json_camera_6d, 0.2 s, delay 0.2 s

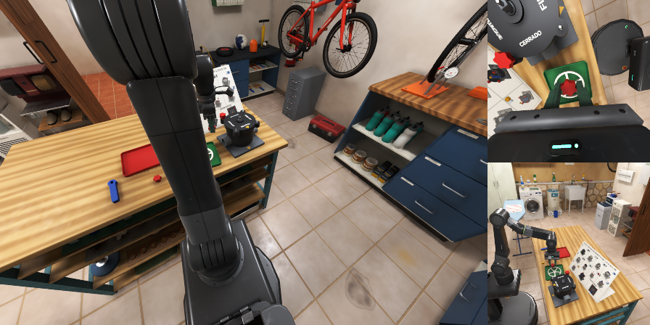R -134 -150 687, 1 67 74, 22 73 -65, 30. Base. Camera 586, 0 -67 -74
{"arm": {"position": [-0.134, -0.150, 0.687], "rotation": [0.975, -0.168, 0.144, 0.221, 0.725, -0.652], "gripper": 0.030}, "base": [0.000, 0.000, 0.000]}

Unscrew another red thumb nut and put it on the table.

{"arm": {"position": [-0.220, -0.103, 0.677], "rotation": [1.000, 0.012, -0.006, -0.013, 0.743, -0.669], "gripper": 0.020}, "base": [0.000, 0.000, 0.000]}
